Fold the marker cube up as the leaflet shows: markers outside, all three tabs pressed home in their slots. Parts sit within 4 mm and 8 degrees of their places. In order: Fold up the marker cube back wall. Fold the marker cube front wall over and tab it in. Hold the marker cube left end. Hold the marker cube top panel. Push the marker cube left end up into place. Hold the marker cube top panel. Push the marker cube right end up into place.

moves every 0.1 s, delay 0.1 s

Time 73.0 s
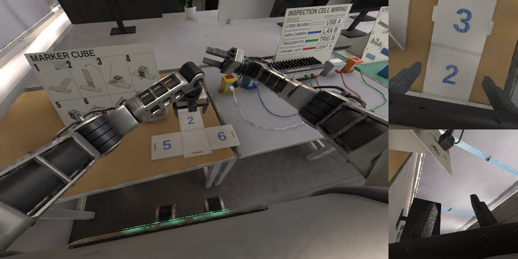C556 R515563380403478512511420441061e585561304 L500611348496598521598500517110e448567290 E491555

L498517504485500496500
L498517504485500497500
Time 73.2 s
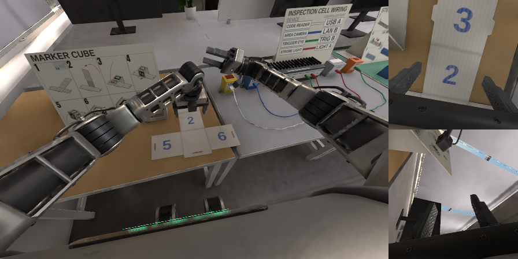C556 R515563380403478512511420441061e585561304 L500614348498599512598500517110e451565291 E491555

L499514502489500498500
R500500500 L501511500494500498500
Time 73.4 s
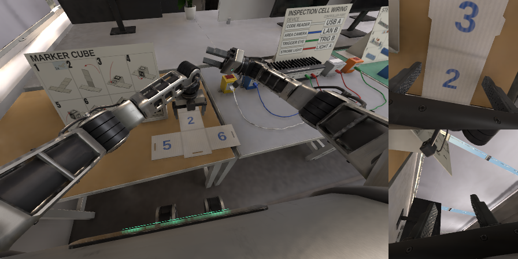C556 R515563380403478512511420441061e585561304 L499617349499600504598500517110e453564292 E491555

L500507500
hold
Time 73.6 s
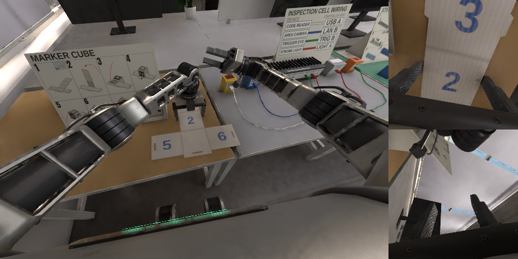C556 R515563380403478512511420441061e585561304 L500620349501600498598499518110e456562292 E491555

hold
hold
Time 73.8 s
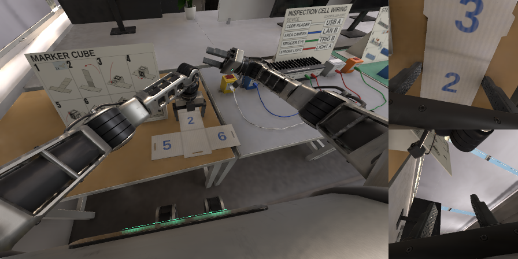C556 R515563380403478512511420441061e585561304 L500620349501600498598499517110e456562292 E491555

R500501500500500499483 L500502500500500500482
hold
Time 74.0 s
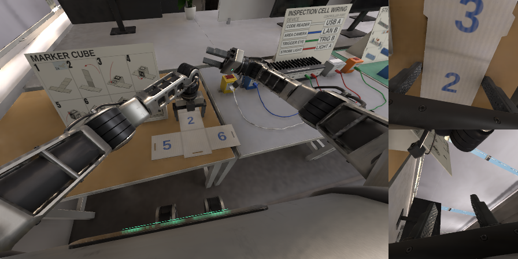C556 R515563380403478512510420441061e585561304 L500620349501600498598500518109e456562292 E491555

hold
hold
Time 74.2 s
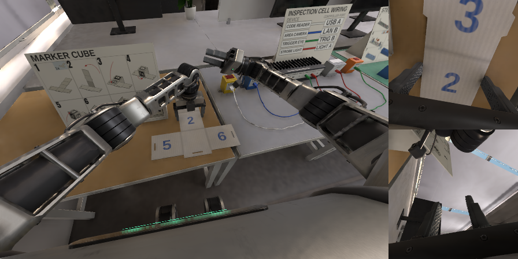C556 R515563380403479512510420441044e585561304 L500620349500600498598500518105e457562292 E491555

L500499500501500500500
L500495500503500500500
L500489500506500501500
